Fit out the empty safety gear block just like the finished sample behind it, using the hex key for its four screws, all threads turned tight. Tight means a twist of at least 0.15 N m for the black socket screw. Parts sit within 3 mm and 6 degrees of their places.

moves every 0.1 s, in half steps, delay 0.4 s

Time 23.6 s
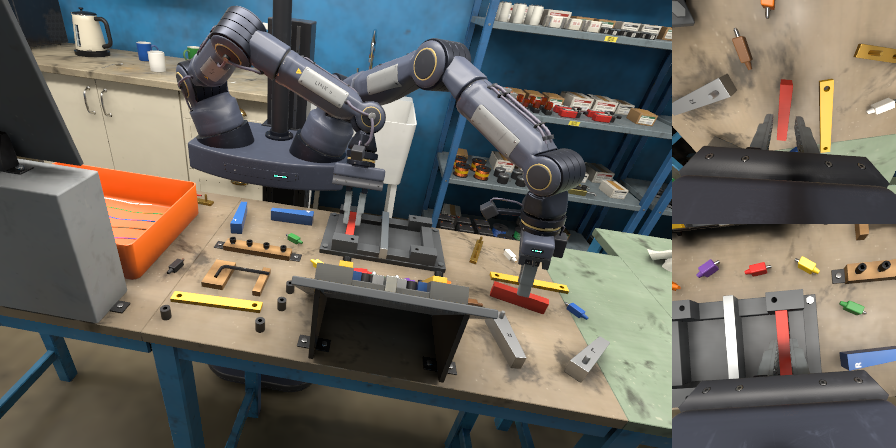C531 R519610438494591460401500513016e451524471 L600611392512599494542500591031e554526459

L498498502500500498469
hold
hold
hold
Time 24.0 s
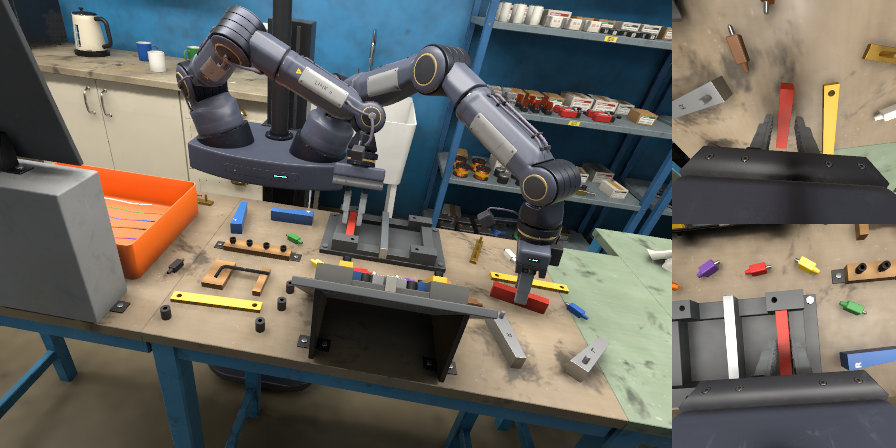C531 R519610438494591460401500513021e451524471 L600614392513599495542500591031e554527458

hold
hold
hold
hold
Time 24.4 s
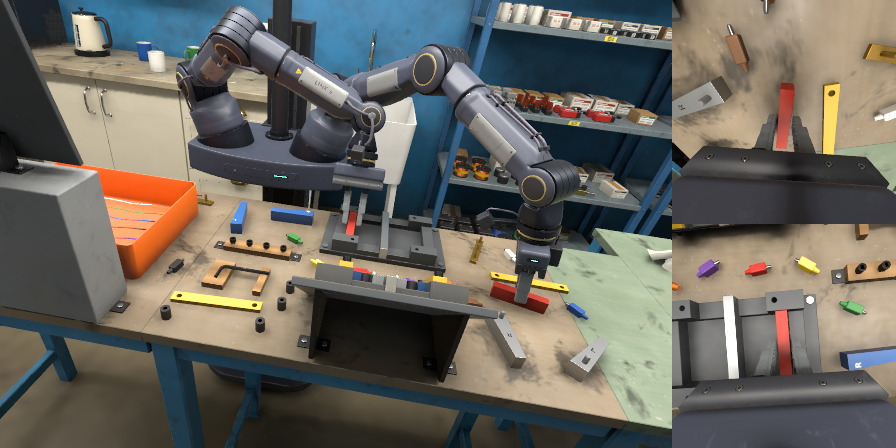C531 R519610438494591460401500513021e451524471 L600614392513599495542499591017e554527458

R498490502 L498486502
R498480504500502500500 L498472502
R496460504500504500500 L498450502
R492448504502508498515 L496436506500502500500
R476454510506524496500 L488434514500510500500
R458470514512542496500 L474446526500520500500
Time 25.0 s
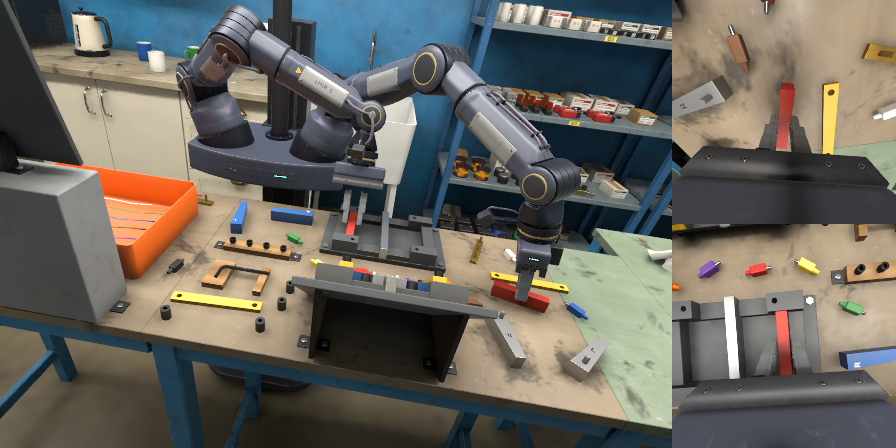C531 R519608438494591460401500514021e451523472 L600612392513599495542499591016e554526458

R446484520516558494500 L452464542500538502500
R438494524518570492500 L434480558500554502500
R436500526516574488500e458494482 L426492570500562500500
R436500524516576486500e446490482 L420494576500566500500
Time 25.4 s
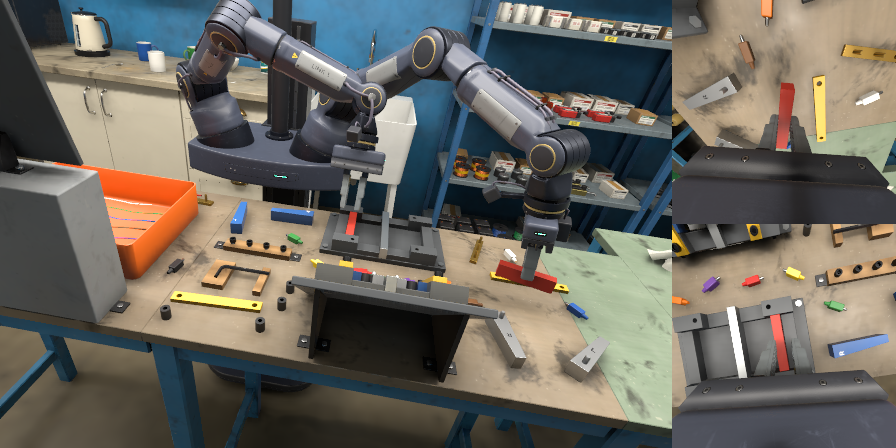C531 R516600439491593464404501527021e448519473 L598601394513599494546499589016e553520461

R436500524514574484500e440484486 L418496576500566500500
R438500524512574482500 L418496576502566500500
R442500524510572480500 L420498576502566502500
R444502520508570482500 L422498576502566502500
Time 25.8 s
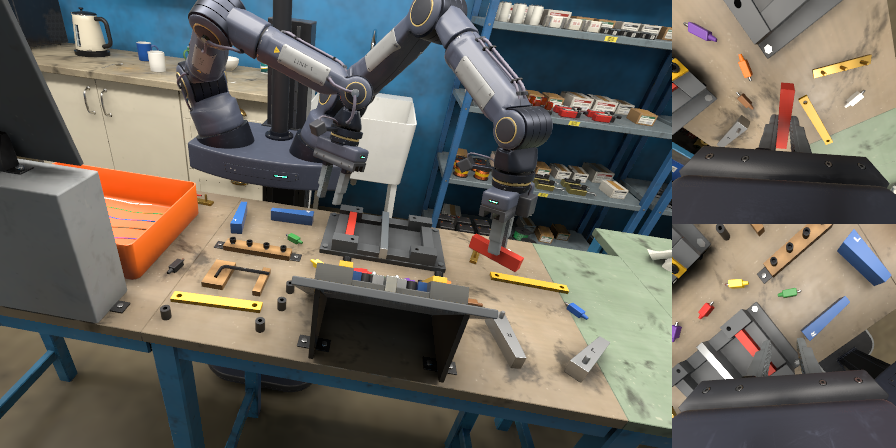C531 R501599444485598485434501575036e438516470 L582597408509599488581500558016e550501478

R454510516504558484500 L430502568500558502500
R466520512502544488500 L438506556500548500500
R482528508502524494500 L460516538500532500500
R492532504502510498500 L480522520500516500500
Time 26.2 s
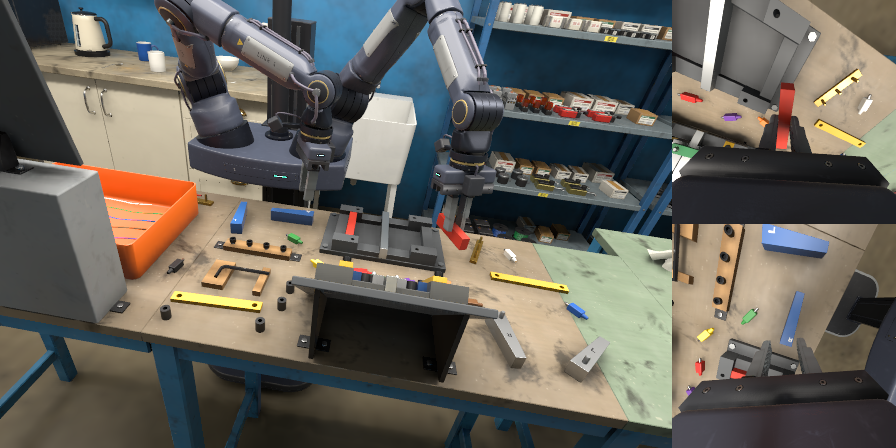C531 R489600448494600498483501598036e423509470 L565597424502599486599500512016e548491492

R498524502 L494520508
R498514500 L498512504502502500500
L498504502
L498500502500500500500
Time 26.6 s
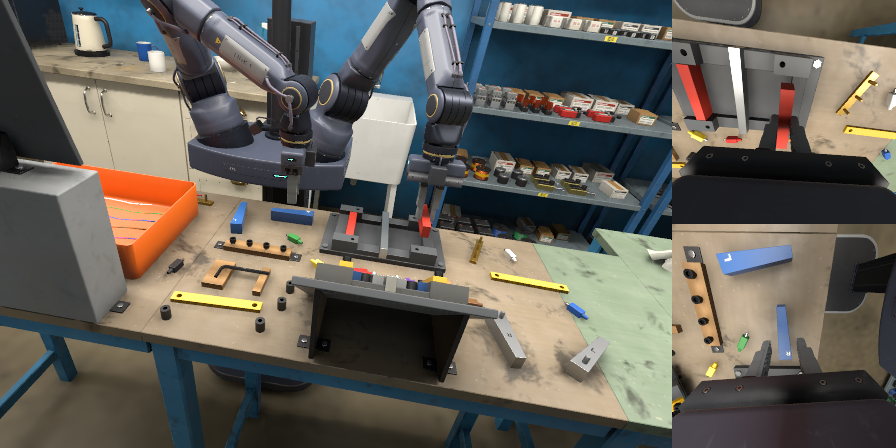C531 R484604450500600500504500600036e418508470 L557600432498599486599500487016e547489498

hold
hold
hold
hold
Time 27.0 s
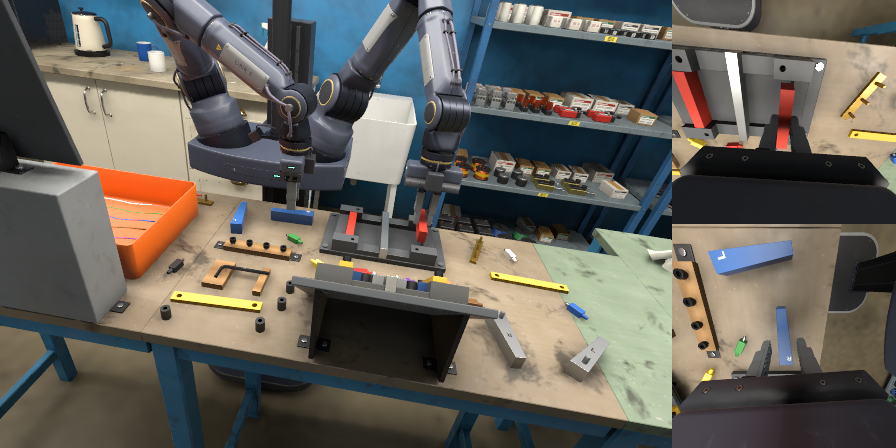C531 R484607450500600500505500600036e419510469 L556603432498599486599500486016e547490496

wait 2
L498496504
L500498504
L500502504
L498508502
L498508502
L498508502
L498508502
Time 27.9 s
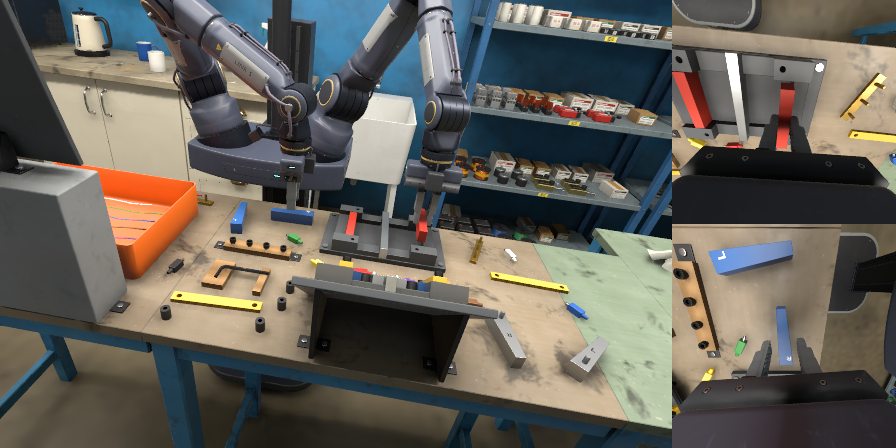C531 R484607450500600500504500600036e419510469 L557603433498599486599500486016e548490496

L498508502
L498508504
L500508504
L500508504
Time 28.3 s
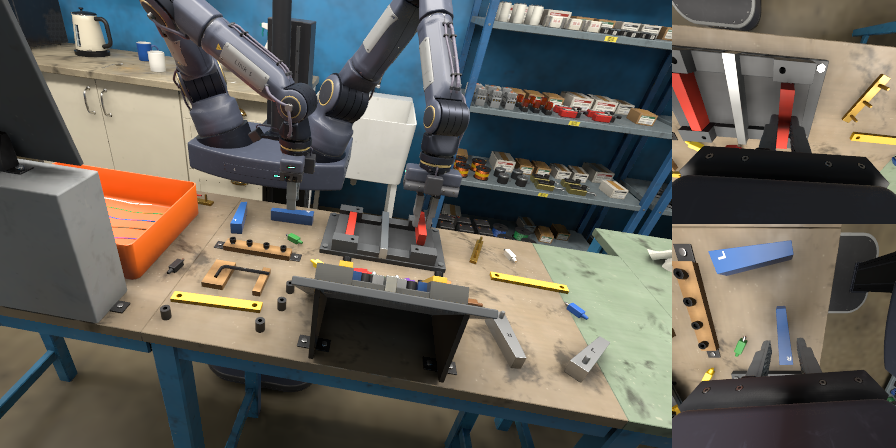C531 R484607450500600500504500600036e419510469 L556605432498599486599500486016e548491494

L498508504
L498510504
L498508504
L498508504
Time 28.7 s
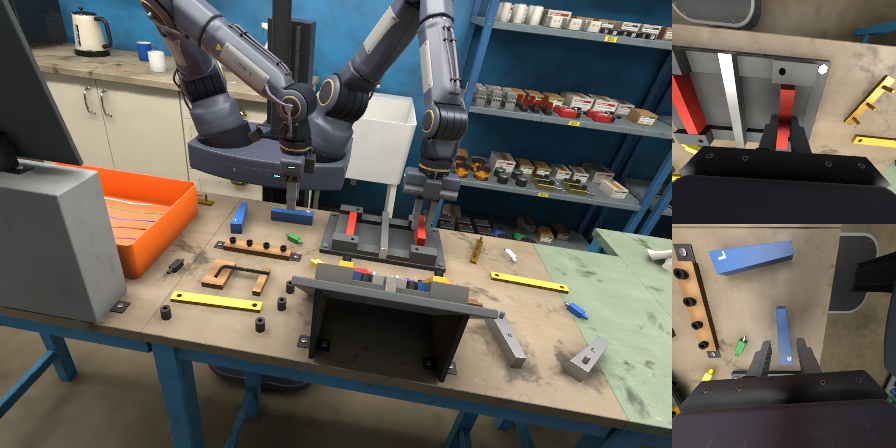C531 R484607450500600500504500600036e419510469 L557607432498599486599500486016e549491493

L498508504
L500508502
L500506504
hold
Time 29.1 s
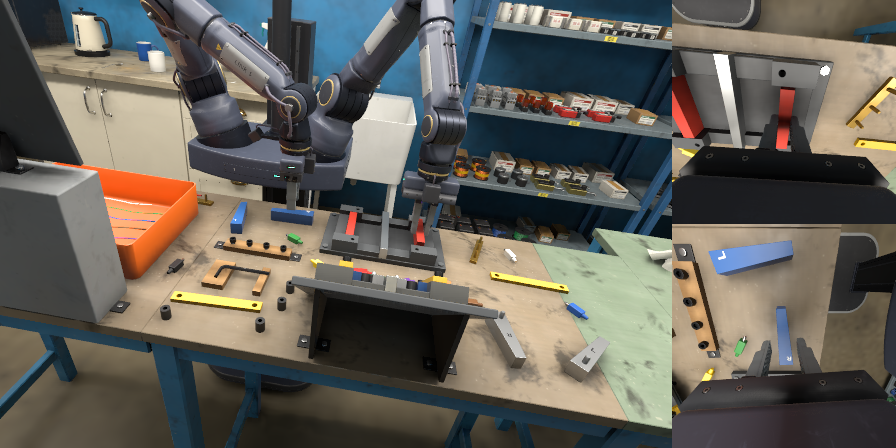C531 R484607450500600500504500600036e419510469 L556610432498599486599500486016e549492492

hold
R500506504 L498498504500500500510
R502514502498498500500 L498498504500500500505
R500524502
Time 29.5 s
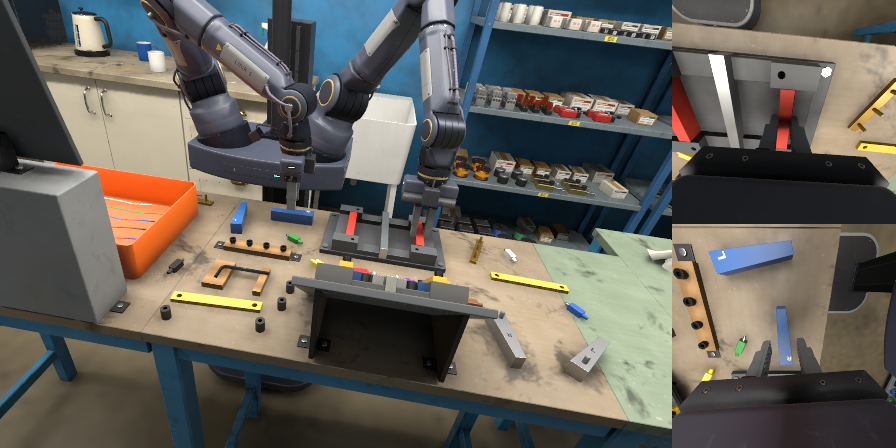C531 R484607450500600500504500600036e419510469 L557611432498599486599500486016e550493491

R498528502
R498524502
R500518502
hold
R498502502
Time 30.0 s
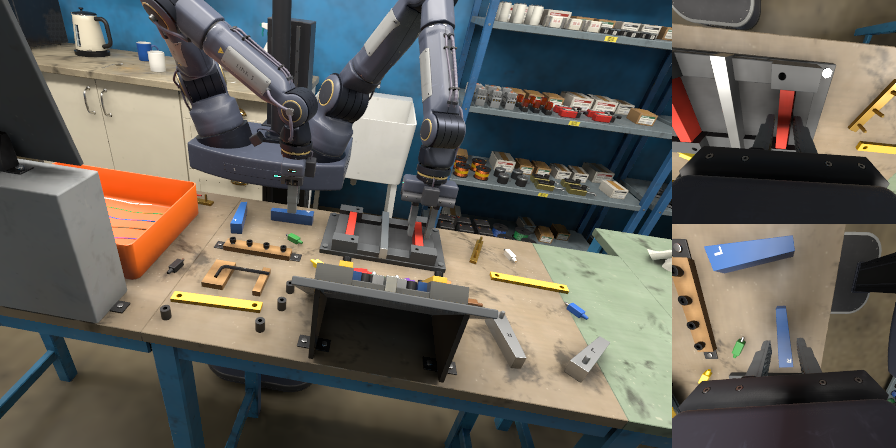C531 R485610450500600500504500600036e420511468 L557611433498599486599500486026e550493491

hold
R498498502500500500464
hold
hold
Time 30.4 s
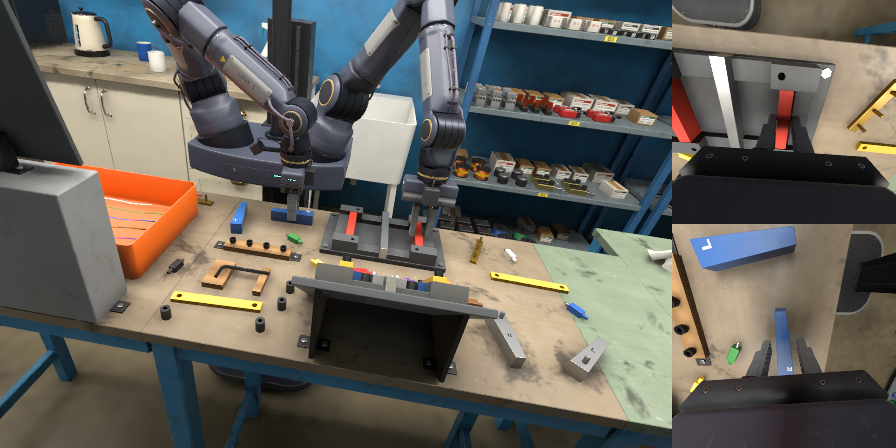C531 R485615450500600500504500600036e422513467 L557611433498599486599500486021e550493491

hold
hold
hold
hold
hold
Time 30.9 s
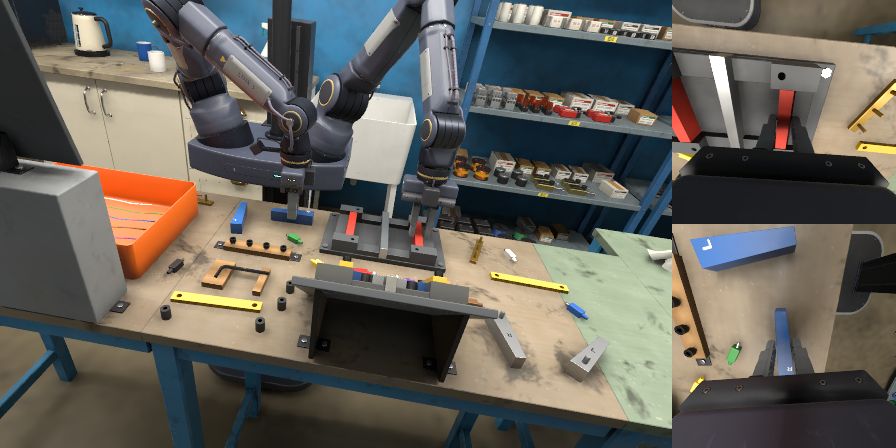C531 R485615450500600500504500600021e421513467 L557611433498599486599500486021e550493491

R498488502 L498488502
R498476502 L498476502
R498454502 L500458502500496500500
R500438502 L508446502500492500497
R506432500500506498500 L524452502502476500500
R514436498500514498500e496484512 L544466502504458500500
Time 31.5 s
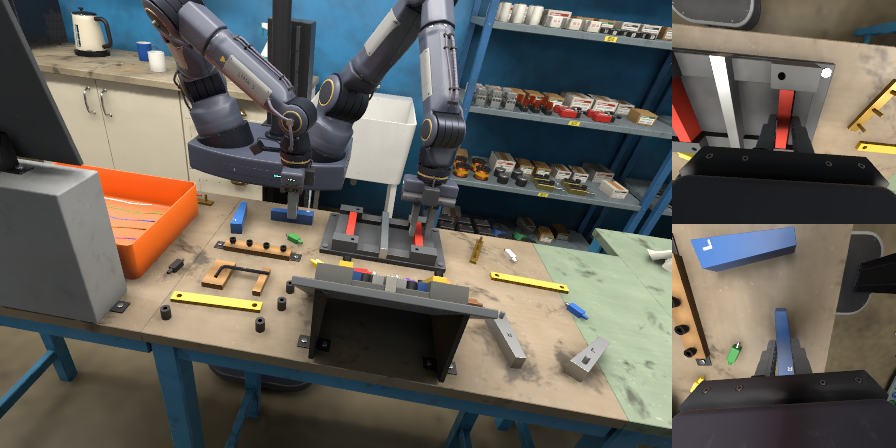C531 R485614450499600500504500600020e421512467 L557610433498599486599500486021e549493491

R526456492500530500500 L562482500508440500500
R540478488500546500500 L574494500508430502500
R550490486500556500500 L578500502508426502500
R554494486500560500500 L578500504508424504500
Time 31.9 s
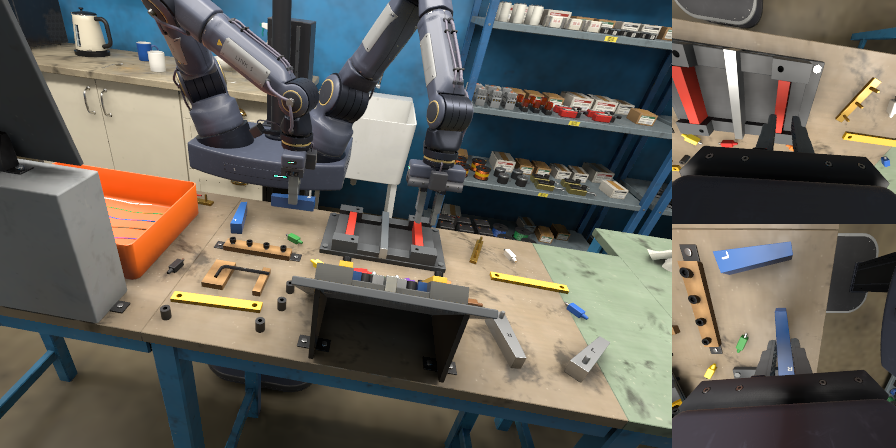C531 R485603450500600500505500600020e419508470 L559601433499599487600500495021e547489497

R556494486498562500500 L576498502508422504500
R554496484498562500500 L572502502506428504500
R554496484498562498500 L560510502504440504500
R556496484500562498500 L544520502502456504500
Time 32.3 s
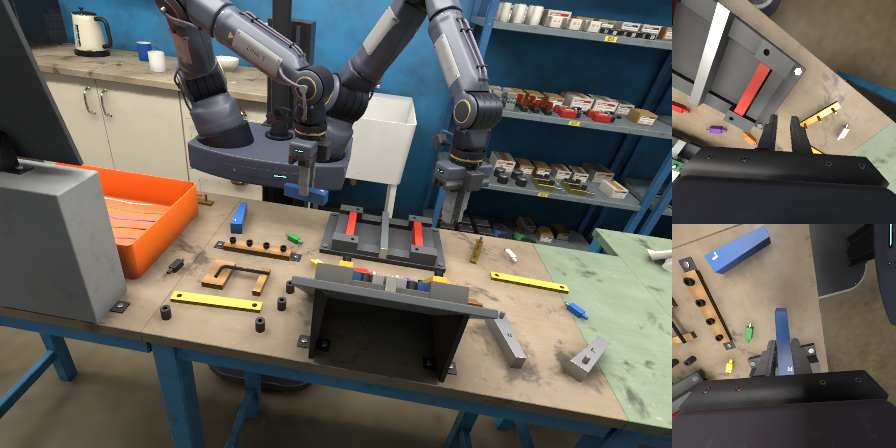C531 R493597447500600500535500594020e426507472 L574599432503600493591501542018e548491493

R556494486500562498500 L522526502502476502500
R556496486498564500500 L508530502
R554496486498564500500 L500522502500498498500e512514492
R554496484500562500500 L498512502
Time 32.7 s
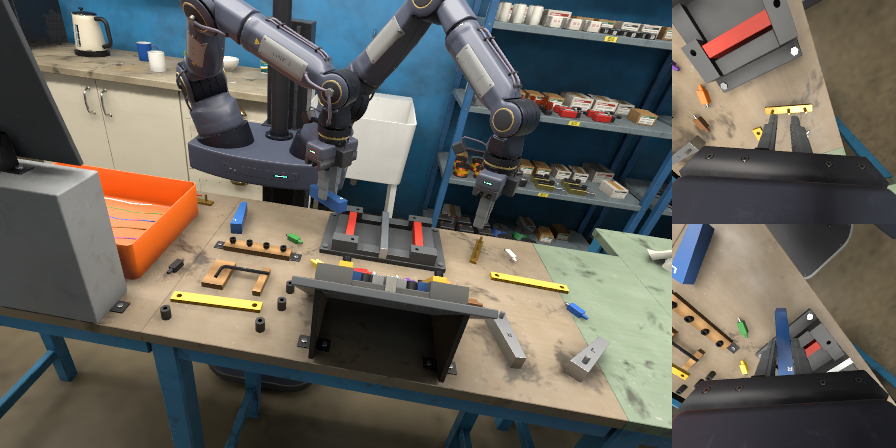C531 R506597443500600500574500567020e438511473 L590600432501600499556500583018e552497486

R548500486500554498500 L498504504
R538506490498544498500
R522514494498526500500 L498498502
R508518500498512500500
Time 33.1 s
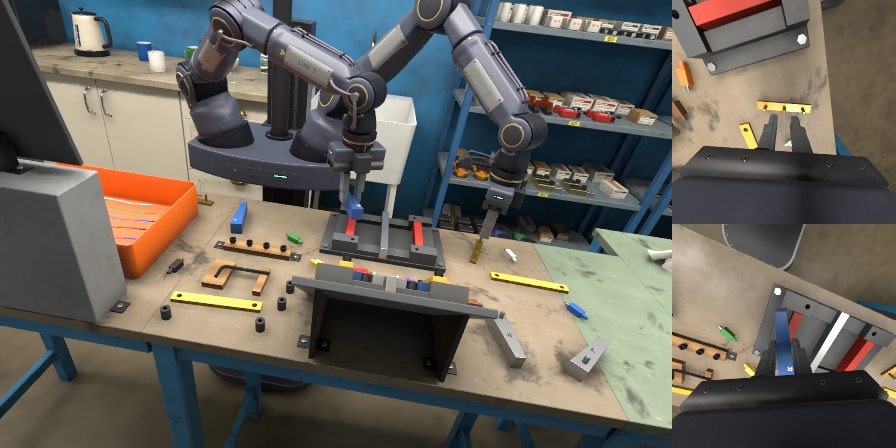C531 R520597439500600500598500520020e455520476 L593607432500600500547500589018e555501482

R502518502
R498510502
hold
hold
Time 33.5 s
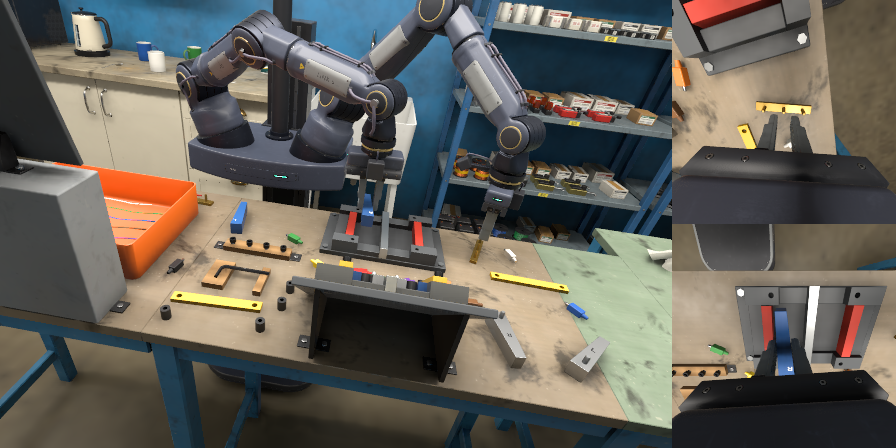C531 R527599437500600500600500494020e461526478 L593607432500600500547499588018e555501482

hold
hold
hold
R498496502
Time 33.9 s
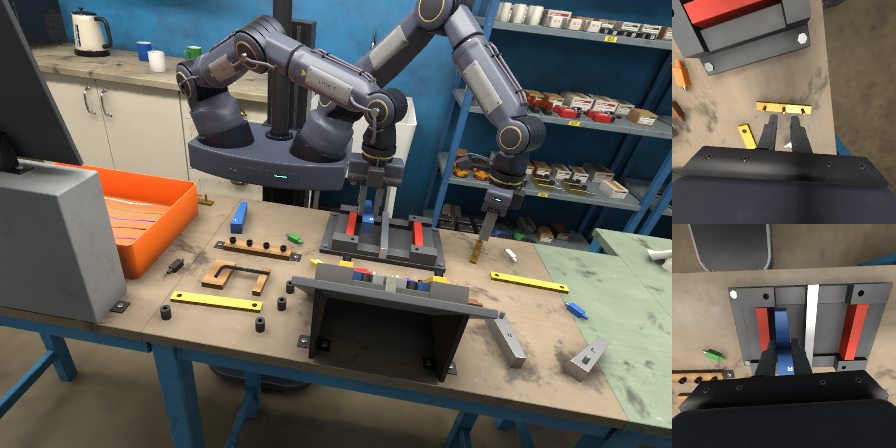C531 R527602437500600500600500492020e461527477 L593607432500600500547499588018e555501482

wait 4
R496498502
R496502502
R496504502
R498506502
R498506502
R498506502
R498506504
